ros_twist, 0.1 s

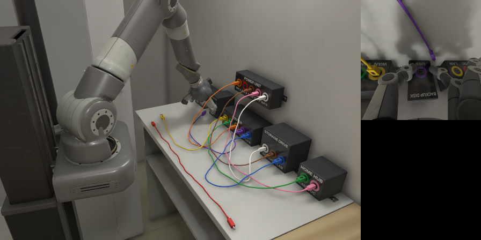R 572 467 52, 47 24 -85, -27 96 12, 30, tips 0 -22 179, 30 116 165, 0 31 179, -30 126 155. Camera 123 -699 648, 22 85 -47, 97 -25 0

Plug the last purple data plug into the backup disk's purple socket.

twist: {linear: {x: 0.000, y: 0.000, z: 0.000}, angular: {x: 0.00, y: 0.00, z: 0.00}}
gripper: {position: 0.028}
thumb: {thumb_x: 0.000, thumb_y: 0.041, thumb_z: -0.032}
index: {index_x: 0.000, index_y: 0.021, index_z: -0.021}
middle: {middle_x: 0.000, middle_y: 0.000, middle_z: 0.000}
ring: {ring_x: 0.000, ring_y: 0.000, ring_z: 0.000}
